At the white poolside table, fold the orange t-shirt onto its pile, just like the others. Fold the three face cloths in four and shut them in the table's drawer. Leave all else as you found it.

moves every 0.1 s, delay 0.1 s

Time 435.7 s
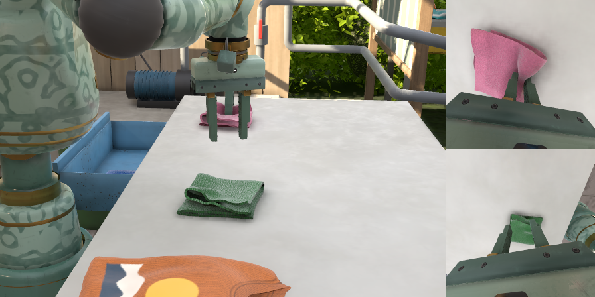C520 R503578483500600500403500478039e475520416 L506614651498597477509523597014e442531649

L498486495501500500500e494487511
L497480495e492485513
L496477495501500500500
L494476495
L492475495501501500500
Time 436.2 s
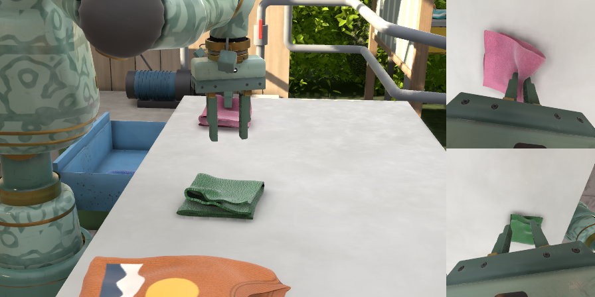C520 R503578483500600500402500478039e475520416 L505607649499598479509521597012e439525654

L490475495
L487475495501500500500
L483477496
L480478497501500500500
L476480498501500501500
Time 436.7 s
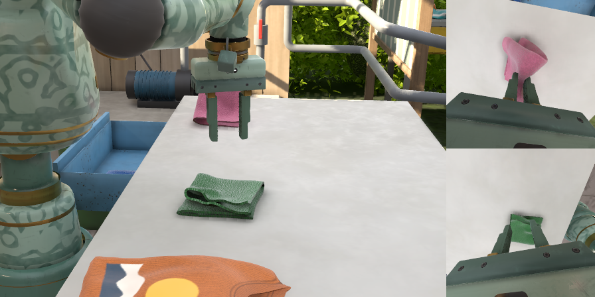C520 R503578483500600500403500478039e475520416 L499594646499598481509519598012e430518661

L474482499501500501500
L472485500501500500500
L470487500501500500500
L468490501501500500500
L467492502
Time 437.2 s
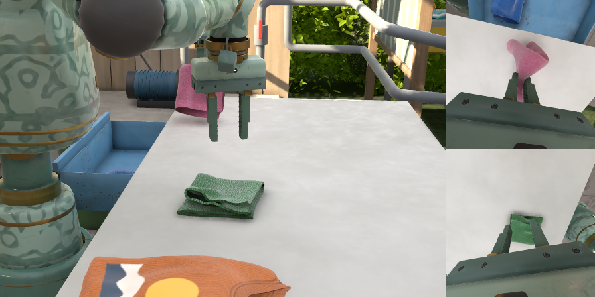C520 R503578483500600500403500478039e475520416 L485586645499599483509517598012e417511667

L467494502501500501500
L466495503
L466498503501500500500
L467499503501500500500
L467501504502501500500
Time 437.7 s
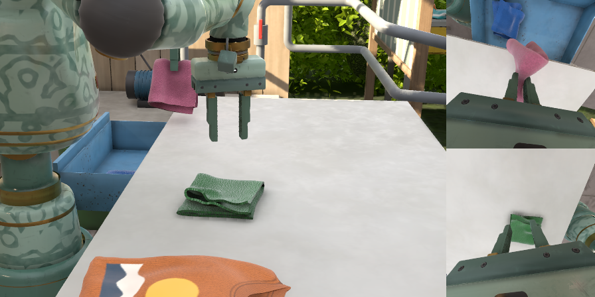C520 R503578483500600500403500478039e475520416 L467583646499599485509515599012e401505670

L467503504
L468506503501500500500
L469509503
L471512503501500501500
L473515503
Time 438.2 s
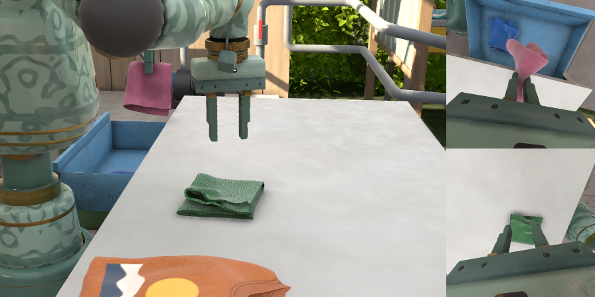C520 R503578483500600500403500478039e475520416 L450586648499599488509512599012e387499669

L476519502502500500500
L480521501
L485523500
L489525499501500500500
L492525498
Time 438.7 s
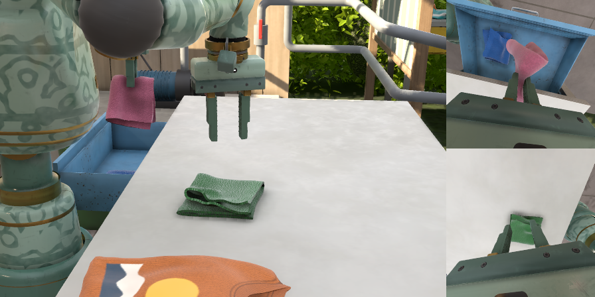C520 R503578483500600500403500478039e475520416 L438596649499599490509510599012e383497668

L495524498
L497524498501500500500
L499523498502500499500
L500521498
L501518497501499500500
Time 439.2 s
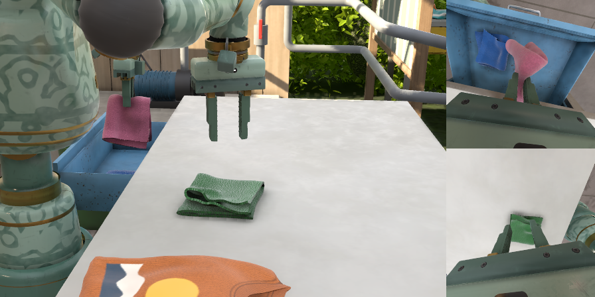C520 R503578483500600500403500478039e475520416 L436610648499600492510508599012e389503669

L501511498
hold
hold
hold
hold
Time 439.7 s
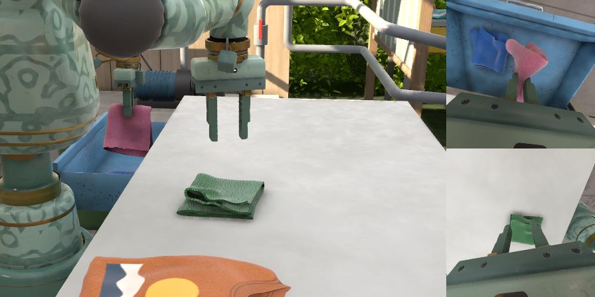C520 R503578483500600500403500478039e475520416 L436615647499600493509507599012e391506669

hold
hold
hold
hold
hold
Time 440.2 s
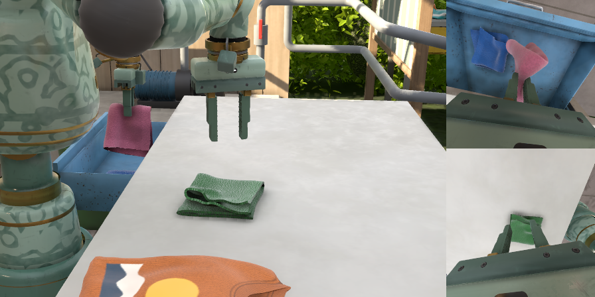C520 R503578483500600500403500478039e475520416 L436615647499600493509507599012e391506669

hold
hold
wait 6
L500507498498500500500
L500514497496500500500
L500517497494500500500
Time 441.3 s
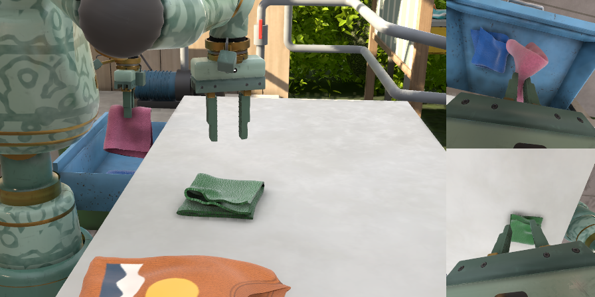C520 R503578483500600500403500478039e475520416 L436617647499600491509509599012e392507669

L500516498494500501500
L500516499494500501500e511509499
L500516499494500500500e512508499
L502515502494500500500e510508499
L501515504494500501500
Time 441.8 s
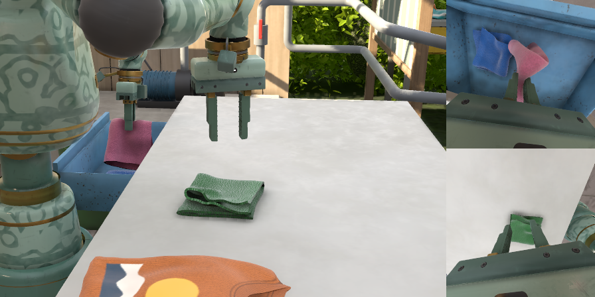C520 R503578483500600500403500478039e475520416 L437626646499598480509520598012e397512669

L500514506495500501500
L500513507496500500500
L500512509497500500500
L501510512498500500500
L501509514498500500500
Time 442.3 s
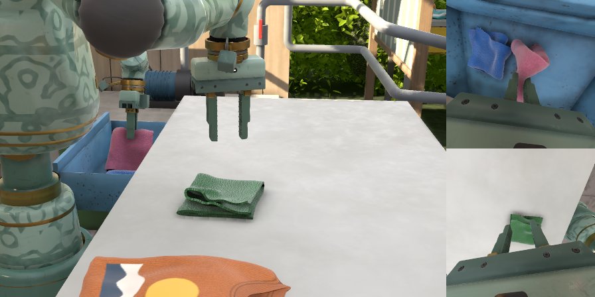C520 R503578483500600500403500478039e475520416 L437633651498596473509527596012e401518668

L501509514
L501510513
L501511513
L501511512
L500512511501500500500
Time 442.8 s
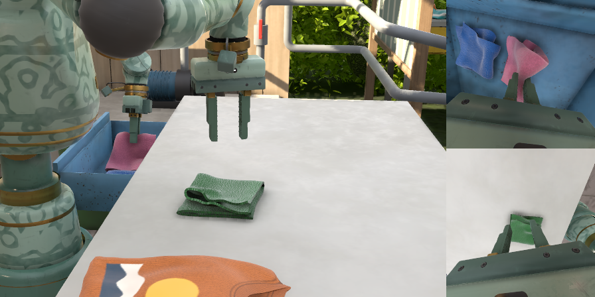C520 R503578483500600500403500478039e475520416 L438639658498596471509529595012e404522666

L501512511503500500500
L500512510504500500500
L501513509504500500500
L500513508503500500500
L500513506504500500500
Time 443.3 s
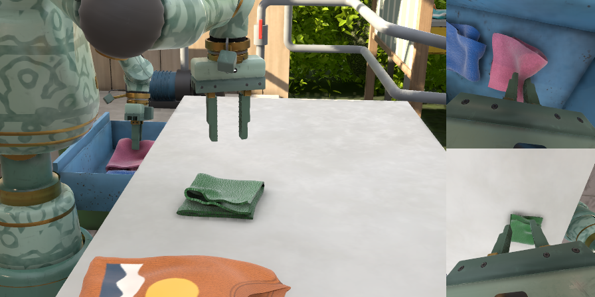C520 R503578483500600500403500478039e475520416 L439645663498597476509524597012e406528664

L500513506505499499500
L501514505505499499500
L500513504505500499500
L500509502
hold
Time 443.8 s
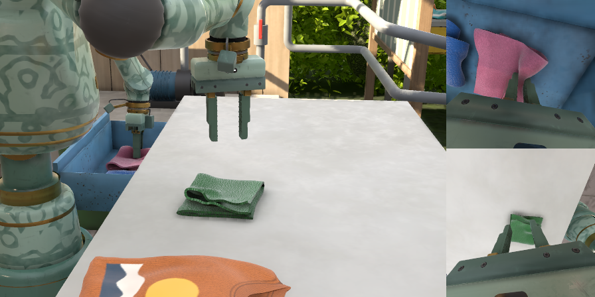C520 R503578483500600500403500478039e475520416 L439652666499599484509516598012e409533661

hold
hold
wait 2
L500500501501500500510
L500500503502500500518
L500500504503500500500
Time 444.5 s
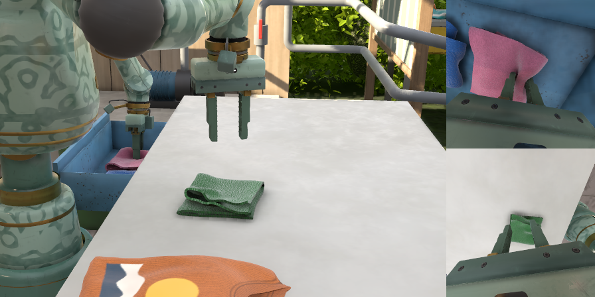C520 R503578483500600500403500478039e475520416 L439652666499599485509515598030e409534661

L500499504503500500511
L500499505503500500500
L501499505503500499511
L501499506503500499500
L500497506503500500500
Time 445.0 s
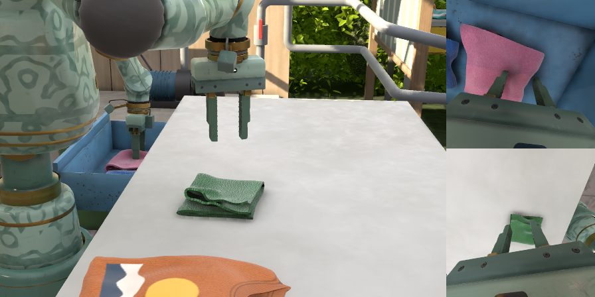C520 R503578483500600500403500478039e475520416 L439652669500600490509510599052e410533661

L499490504
L500483500501500500500
L500478496
L499476493e494477510
L498475490
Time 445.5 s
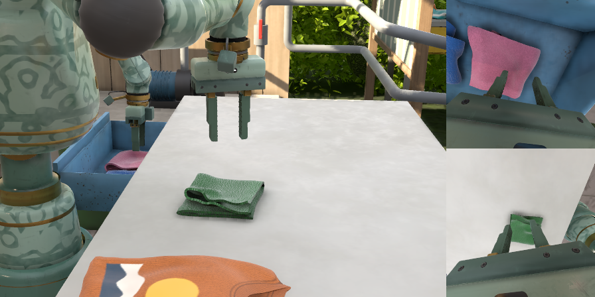C520 R503578483500600500403500478039e475520416 L439645669499600493509507599052e408527664

L498475488499500500500
L497475485
L497476483
L497477481499500500500
L497478480
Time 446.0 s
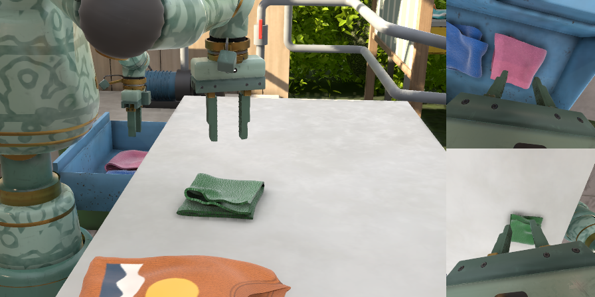C520 R503578483500600500403500478039e475520416 L438632661499600492509508599052e402515668

L497479479
L496480479499500500497
L496482480
L497484480
L497486482499501500500
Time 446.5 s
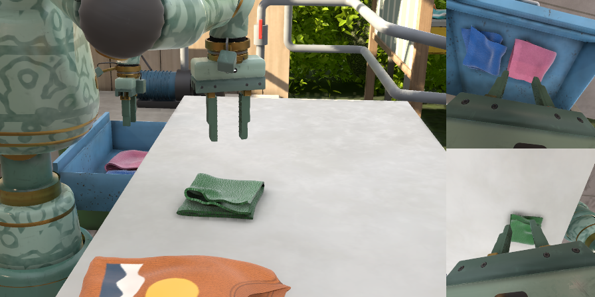C520 R503578483500600500403500478039e475520416 L436621651500600491509509599049e395509669

L497488485
L498493490
L499498496
hold
hold
L506490498
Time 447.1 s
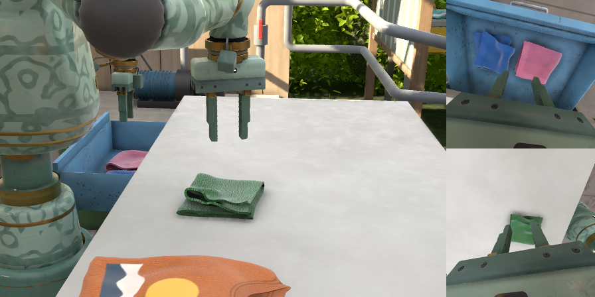C520 R503578483500600500403500478039e475520416 L435617645499599490510510599049e393507669

L512479496
L518475494499500501500
L522476491
L526478487
L527480484499501500500
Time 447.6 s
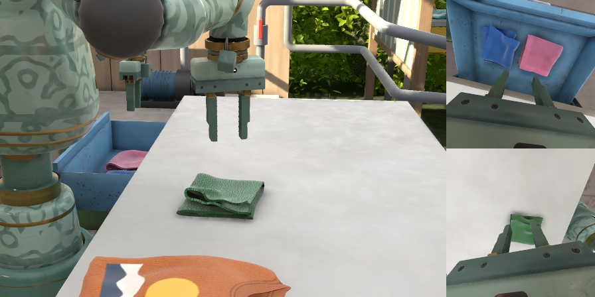C520 R503578483500600500403500478039e475520416 L442608643499599489509511599049e393505669

L529483480
L530485476
L531487474499500500500e531507498
L531488472
L531490469
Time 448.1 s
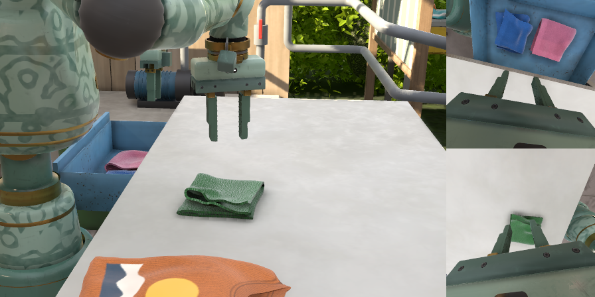C520 R503578483500600500403500478039e475520416 L458599631498599487510513599049e404508669

L530492466499501500500
L530493464
L529494462
L528496460498500499500
L526497458
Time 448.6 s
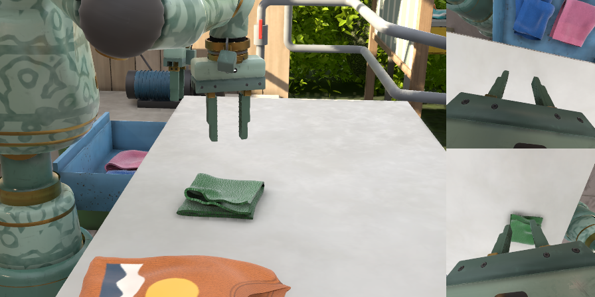C520 R503578483500600500403500478039e475520416 L474595614498599487511514598049e424513665

L524498457498500500500
L523498456
L521499456499501500500
L520500455
L518501455499501500500
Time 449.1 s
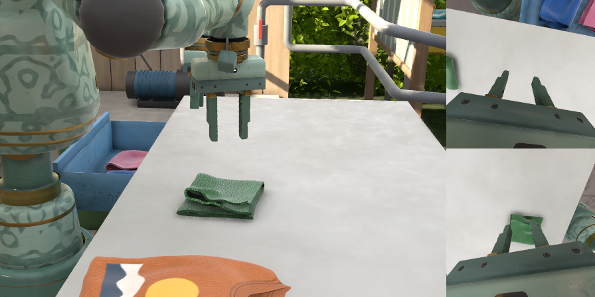C520 R503578483500600500403500478039e475520416 L487594591497599484512516598049e445518653

L516501455498500499500
L514502455498500499500
L512502455
L511502456499501500500
L510502456
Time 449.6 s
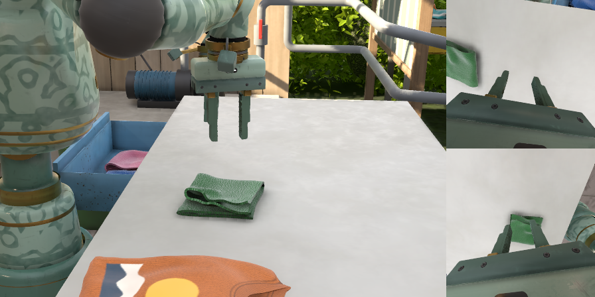C520 R503578483500600500403500478039e475520416 L496595567498598483513518598049e460523636

L508503458498500500500
L507503459
L506503460
L504502461499501500500
L503503464
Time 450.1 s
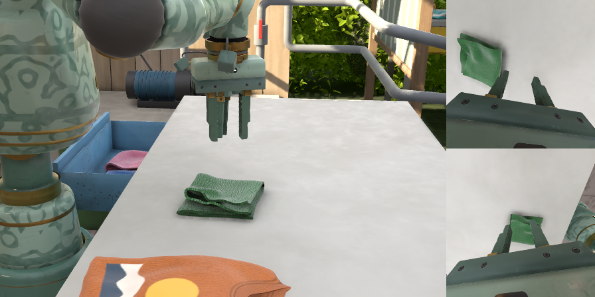C520 R503578483500600500403500478039e475520416 L501597545497598481513519597049e469526617

L503503466
L502503468499500499500
L501502472
L500501483
L500500494
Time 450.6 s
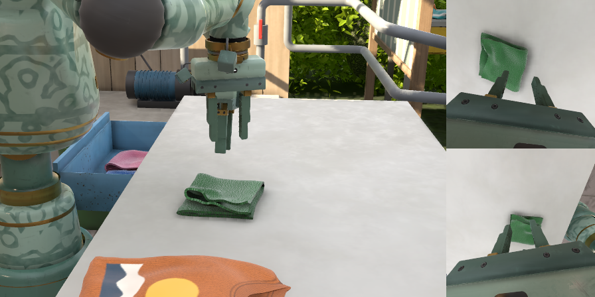C520 R503578483500600500403500478039e475520416 L503599527497598480514520597049e472528601

hold
hold
hold
hold
L500504499
L501509498
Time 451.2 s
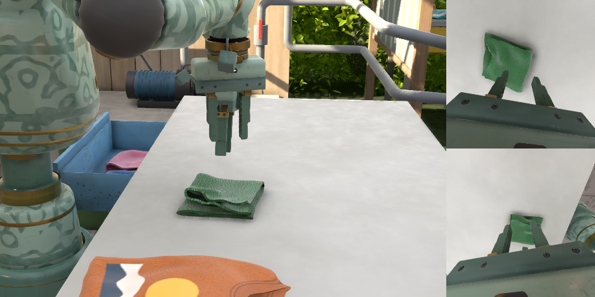C520 R503578483500600500403500478039e475520416 L503599525497598480514520597049e472528599

L502512497
L502513497
L501514497499499500500
L501515497
L501515498
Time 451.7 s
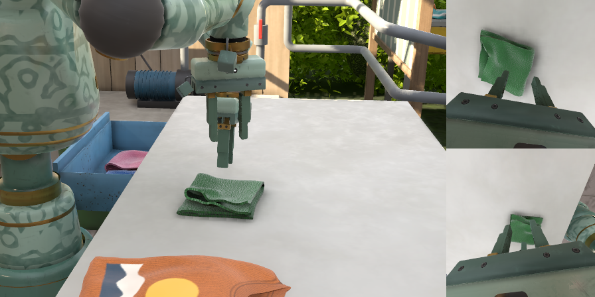C520 R503578483500600500403500478039e475520416 L504605524497598479513521597049e471532596

L500516498
L500515498
L500514498500499500500
L499512498
L499511499
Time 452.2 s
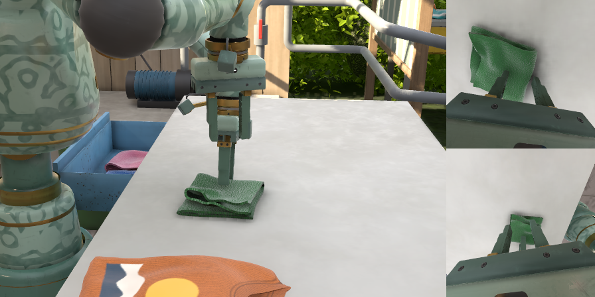C520 R503578483500600500403500478039e475520416 L504613523497598479513521597049e468537592

L500507500
hold
hold
hold
L500502499500500500497
L500502497500500500491
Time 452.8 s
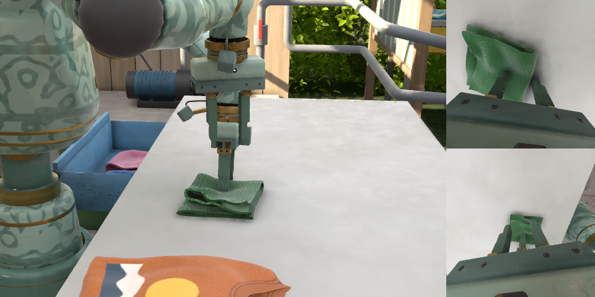C520 R503578483500600500403500478039e475520416 L504616523497598479512521597049e467538591

L499502496
L499501496501500500491
L499501496
L499501496500500500493
L499501496500500500500e501497496
